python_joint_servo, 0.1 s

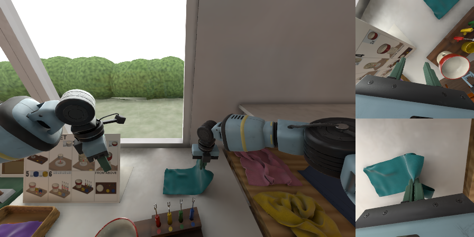R joints 123 18 -117 74 106 -69 51, 586 -118 97, 0 2 -100, -1 -100 -2, 2. L joints 114 50 -74 111 91 -103 4, 477 245 255, 9 2 -100, -83 -55 -8, 48. Torso joints 428. Base. Head 0 29. Camera 193 0 575, 88 0 -48, 0 -100 0
right.servo_j([2.141, 0.316, -2.038, 1.293, 1.842, -1.196, 0.899])
right.gripper.move(0.002)
left.servo_j([1.991, 0.874, -1.288, 1.944, 1.584, -1.803, 0.072])
left.gripper.move(0.048)
torso.move(0.428)
base.move(0.000, 0.000, 0.000)
head.move(0.001, 0.499)

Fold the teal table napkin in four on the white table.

right.servo_j([2.139, 0.269, -2.015, 1.267, 1.848, -1.214, 0.924])
right.gripper.move(0.000)
left.servo_j([1.991, 0.875, -1.288, 1.943, 1.583, -1.803, 0.071])
head.move(0.003, 0.500)
